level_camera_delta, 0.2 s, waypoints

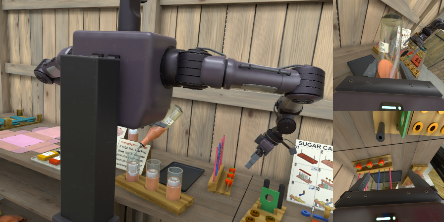R 388 386 1015, -44 86 25, -48 0 -88, 110. L 0 308 1177, 94 34 7, 21 -39 -90, 59. Base. Camera 570, 1 19 98, 100 -7 0

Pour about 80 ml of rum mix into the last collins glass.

R500500500 L500499500500500500487 B500500500
